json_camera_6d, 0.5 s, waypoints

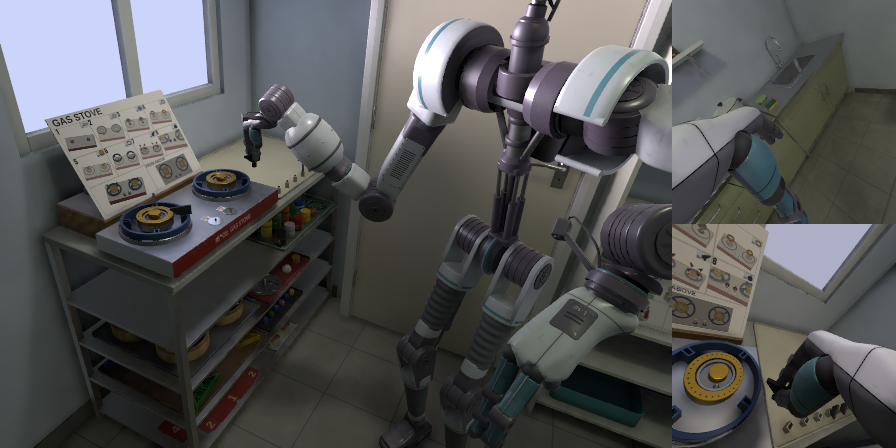R -279 -234 1526, -12 83 55, -50 -52 69, 1, tips 21 46 152, 30 67 154, 6 68 154. L 233 227 567, -7 86 50, 81 -24 53, 119, tips 22 14 152, 30 -130 154, 6 -130 154. Base. Camera 755, 7 -86 -50
{"right": {"position": [-0.279, -0.234, 1.526], "rotation": [-0.855, 0.196, -0.480, -0.505, -0.523, 0.687], "gripper": 0.001, "thumb": [0.021, 0.046, 0.152], "index": [0.030, 0.067, 0.154], "middle": [0.006, 0.068, 0.154]}, "left": {"position": [0.233, 0.227, 0.567], "rotation": [-0.578, -0.445, 0.684, 0.813, -0.240, 0.531], "gripper": 0.119, "thumb": [0.022, 0.014, 0.152], "index": [0.030, -0.130, 0.154], "middle": [0.006, -0.130, 0.154]}, "base": [0.000, 0.000, 0.000]}

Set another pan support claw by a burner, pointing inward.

{"right": {"position": [-0.304, -0.212, 1.501], "rotation": [-0.928, 0.120, -0.352, -0.357, -0.550, 0.755], "gripper": 0.000, "thumb": [0.024, 0.065, 0.146], "index": [0.029, 0.053, 0.149], "middle": [0.006, 0.063, 0.152]}, "left": {"position": [0.232, 0.227, 0.567], "rotation": [-0.578, -0.447, 0.683, 0.813, -0.240, 0.531], "gripper": 0.119, "thumb": [0.022, 0.014, 0.152], "index": [0.030, -0.130, 0.154], "middle": [0.006, -0.130, 0.154]}, "base": [0.000, -0.001, -0.001]}
